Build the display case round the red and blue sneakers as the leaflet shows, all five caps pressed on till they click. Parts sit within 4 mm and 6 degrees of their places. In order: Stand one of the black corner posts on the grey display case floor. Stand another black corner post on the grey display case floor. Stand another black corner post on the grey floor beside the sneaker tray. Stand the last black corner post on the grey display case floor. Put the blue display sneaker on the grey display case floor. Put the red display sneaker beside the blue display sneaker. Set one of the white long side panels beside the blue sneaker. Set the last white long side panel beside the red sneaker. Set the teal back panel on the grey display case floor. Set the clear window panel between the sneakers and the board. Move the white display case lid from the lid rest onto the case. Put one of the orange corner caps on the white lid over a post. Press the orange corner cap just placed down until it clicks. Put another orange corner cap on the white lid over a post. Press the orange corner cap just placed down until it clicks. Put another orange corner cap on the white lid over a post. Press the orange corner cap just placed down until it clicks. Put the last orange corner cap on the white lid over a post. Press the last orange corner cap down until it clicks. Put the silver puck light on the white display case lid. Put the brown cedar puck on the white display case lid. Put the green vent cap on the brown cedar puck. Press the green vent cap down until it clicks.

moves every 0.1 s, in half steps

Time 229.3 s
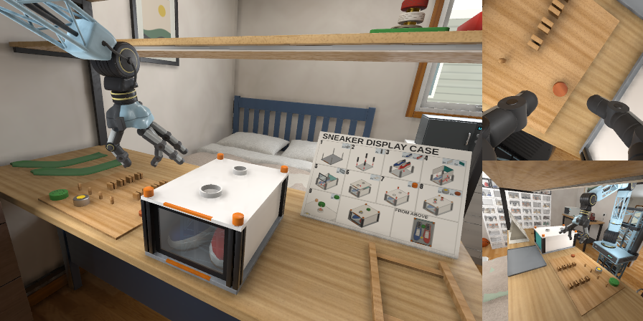C518 R429554424507598520600492502056t500459676i530625656m500539678r470625657e380447311

R538500483500508500500 B500500523
R540500482500508500500 B500500525
R542500481500510500500 B500500525
R543500481499510499500 B500500525
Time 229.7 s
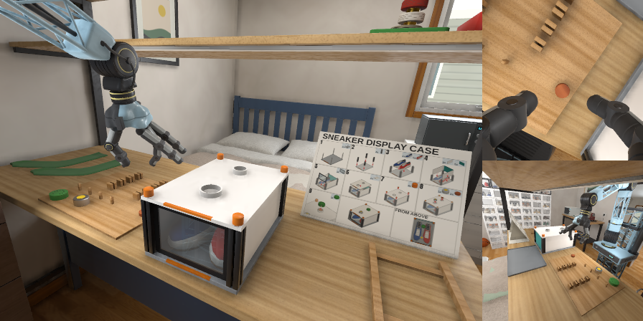C518 R427554425507598520600492503056t500459676i530625656m500539678r470625657e379447311

R547500479499510499500 B499500525
R547500479500510500500 B499500526
R549498479501510499500 B500500526
R548500481501510499500 B500500526
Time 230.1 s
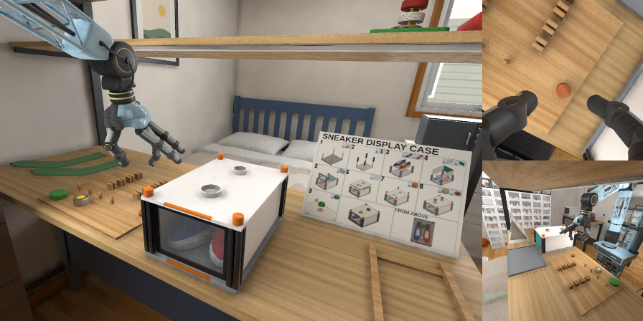C518 R427554424507598520600492503056t500459676i530625656m500539678r470625657e378447311

R548500479500510500500 B500500525
R547500478500510500500 B500500524
R548500479499510498500 B500500524
R547500479499510498500 B500500522
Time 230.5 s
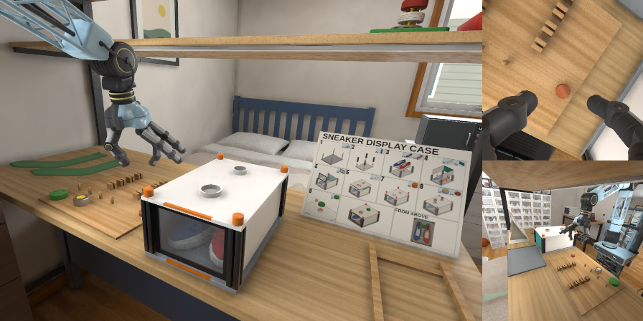C518 R427554425507598520600492503056t500459676i530625656m500539678r470625657e377447312

R544498479500510500500 B500500521
R543500481500508500500 B500500520
R540500484500508500500 B500500519
R536500485500508500500 B500500517
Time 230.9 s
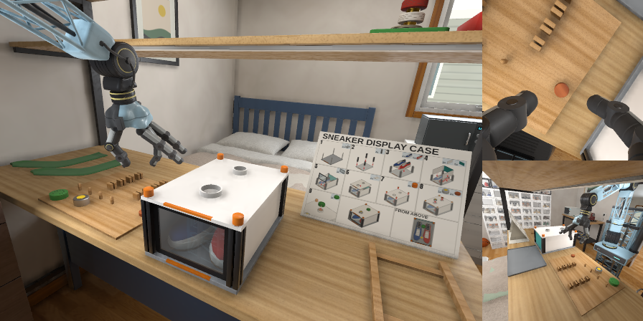C518 R428554424507598520600492503056t500459676i530625656m500539678r470625657e377447312

R536500485500508500500 B500500514
R533500485499506498500 B500500512
R529500486499506498500 B500500511
R526500488500506500500 B500500509
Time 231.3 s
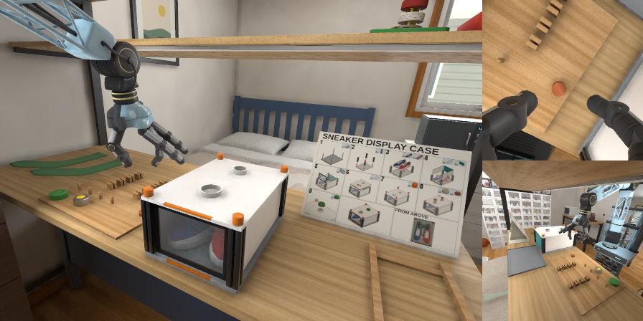C518 R429554424508598519600492501056t500459676i530625656m500539678r470625657e376447312

R523500491 B500500507
R518500491500504500500 B500500505
R513500494
R510500494
